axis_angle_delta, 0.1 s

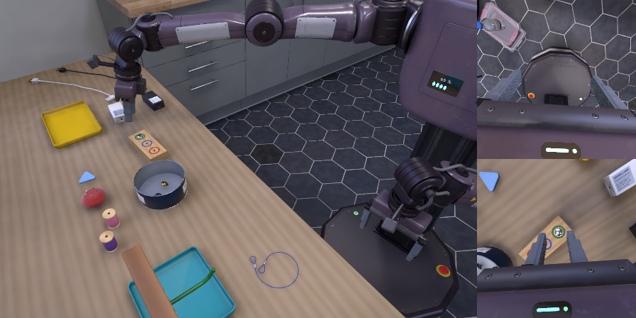R 597 -668 876, 15 -13 -98, -64 -77 0, 32. L 332 34 735, 0 0 -100, 0 -100 0, 110. Camera 878 123 1401, -49 -55 -68, -74 67 -2

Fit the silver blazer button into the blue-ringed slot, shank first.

right position: 0.0 -0.1 -2.0
left position: 0.0 0.0 -2.0
